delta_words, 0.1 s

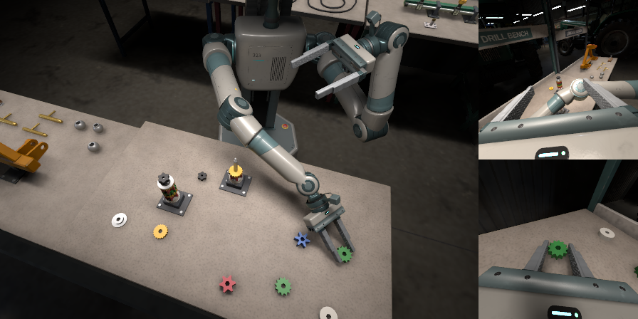R 348 846 203, 48 50 -72, -84 0 -55, 50. L 193 452 583, -90 26 -36, -37 -1 93, 128. Base. Camera 872, 0 83 56, 100 0 0

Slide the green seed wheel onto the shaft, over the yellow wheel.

R left 15 up 42 away 11 cw 4 close 6 L right 0 tipaway 0 B500500500
